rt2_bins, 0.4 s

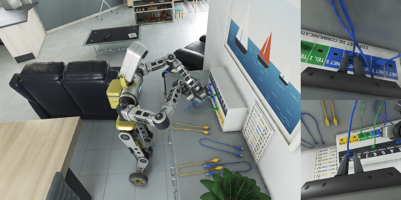R 547 -50 1185, 70 11 -70, -16 99 -1, 15. L 655 182 1009, 72 12 -69, -17 99 -1, 15. Base. Camera 451 -1068 2114, -18 72 -67, 98 15 -10

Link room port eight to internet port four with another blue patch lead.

0 128 128 128 128 128 128 255 128 128 128 128 129 126 186 128 128 128
